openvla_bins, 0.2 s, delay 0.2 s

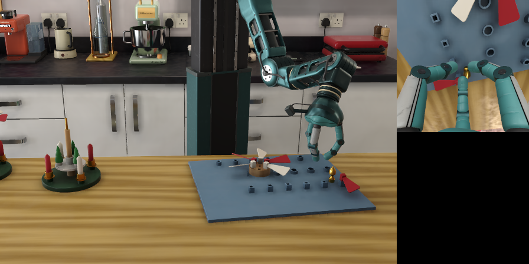R 330 60 1286, -3 93 36, 60 -27 76, 22, tips 0 -19 152, 16 9 152, -17 10 152. Base. Camera 600, 1 -94 -35

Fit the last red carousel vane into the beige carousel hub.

144 134 124 129 143 133 37 128 128 128 128 128 128 128 128 128 128 128 128
